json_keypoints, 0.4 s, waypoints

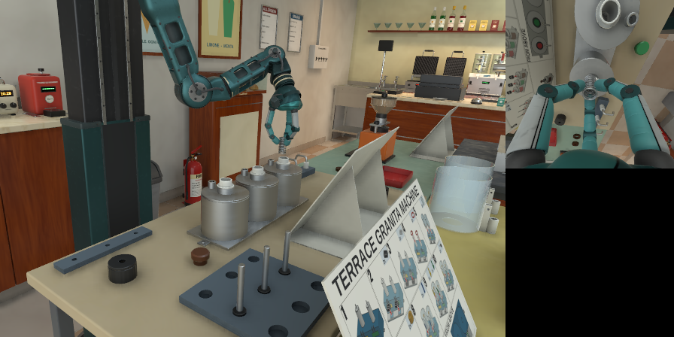R 326 294 1014, 1 0 -100, -95 33 -1, 18, tips 0 -17 152, 15 9 152, -15 9 152. Base. Camera 859 -640 1246, -54 79 -29, 82 58 5
{"arm": {"points": [325.4, 294.3, 1133.9, 344.0, 287.5, 1014.1, 308.1, 299.9, 1013.8], "thumb": [0.0, -17.0, 152.3], "index": [15.1, 8.7, 152.3], "middle": [-15.2, 8.8, 152.1]}, "base": [0.0, 0.0, 0.000]}

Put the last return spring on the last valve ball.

{"arm": {"points": [314.9, 324.3, 1120.9, 325.9, 320.9, 1000.9, 303.7, 327.8, 1000.9], "thumb": [0.0, -4.4, 146.2], "index": [-0.7, -0.4, 143.3], "middle": [0.4, 0.3, 143.2]}, "base": [-0.1, 0.0, 0.000]}
